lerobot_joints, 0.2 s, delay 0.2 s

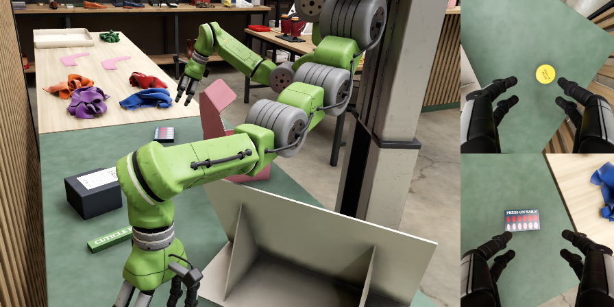R joints 25 -25 69 74 147 116 -155, 508 -366 155, 40 -8 -91, 4 -99 10, 80, tips 18 -48 147, 18 48 146, -18 48 146, -18 -48 147. L joints 49 38 26 36 135 120 -43, 452 655 112, -2 8 -100, 67 74 4, 65, tips 18 40 147, 18 -40 146, -18 -41 147, -18 41 146. Torso joints 735. Base. Camera 365 1128 637, -3 -90 -43, -100 1 4
{"right_j1.pos": 24.8, "right_j2.pos": -25.1, "right_j3.pos": 69.4, "right_j4.pos": 73.7, "right_j5.pos": 147.0, "right_j6.pos": 116.0, "right_j7.pos": -155.3, "right_grip.pos": 64, "right_thumb_x.pos": 18.2, "right_thumb_y.pos": -48.1, "right_thumb_z.pos": 146.6, "right_index_x.pos": 18.4, "right_index_y.pos": 48.1, "right_index_z.pos": 146.4, "right_middle_x.pos": -18.4, "right_middle_y.pos": 48.2, "right_middle_z.pos": 146.4, "right_ring_x.pos": -18.4, "right_ring_y.pos": -47.9, "right_ring_z.pos": 146.9, "left_j1.pos": 49.3, "left_j2.pos": 37.7, "left_j3.pos": 26.1, "left_j4.pos": 36.4, "left_j5.pos": 134.8, "left_j6.pos": 120.5, "left_j7.pos": -43.2, "left_grip.pos": 51, "left_thumb_x.pos": 18.3, "left_thumb_y.pos": 40.3, "left_thumb_z.pos": 146.8, "left_index_x.pos": 18.4, "left_index_y.pos": -40.3, "left_index_z.pos": 146.2, "left_middle_x.pos": -18.4, "left_middle_y.pos": -40.7, "left_middle_z.pos": 146.7, "left_ring_x.pos": -18.4, "left_ring_y.pos": 40.5, "left_ring_z.pos": 146.4, "t1.pos": 734.6, "forward.pos": 0.0, "left.pos": 0.0, "turn_left.pos": 0.0}

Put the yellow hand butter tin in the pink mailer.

{"right_j1.pos": 24.8, "right_j2.pos": -26.2, "right_j3.pos": 71.8, "right_j4.pos": 71.9, "right_j5.pos": 147.3, "right_j6.pos": 115.3, "right_j7.pos": -155.0, "right_grip.pos": 64, "right_thumb_x.pos": 18.2, "right_thumb_y.pos": -47.7, "right_thumb_z.pos": 146.8, "right_index_x.pos": 18.4, "right_index_y.pos": 47.5, "right_index_z.pos": 146.8, "right_middle_x.pos": -18.4, "right_middle_y.pos": 48.5, "right_middle_z.pos": 146.3, "right_ring_x.pos": -18.4, "right_ring_y.pos": -48.0, "right_ring_z.pos": 146.9, "left_j1.pos": 50.3, "left_j2.pos": 42.3, "left_j3.pos": 21.7, "left_j4.pos": 33.3, "left_j5.pos": 136.8, "left_j6.pos": 115.3, "left_j7.pos": -40.4, "left_grip.pos": 51, "left_thumb_x.pos": 18.3, "left_thumb_y.pos": 40.3, "left_thumb_z.pos": 146.1, "left_index_x.pos": 18.4, "left_index_y.pos": -40.6, "left_index_z.pos": 146.2, "left_middle_x.pos": -18.4, "left_middle_y.pos": -40.5, "left_middle_z.pos": 146.0, "left_ring_x.pos": -18.4, "left_ring_y.pos": 40.8, "left_ring_z.pos": 146.4, "t1.pos": 732.0, "forward.pos": -0.1, "left.pos": -0.1, "turn_left.pos": 0.0}
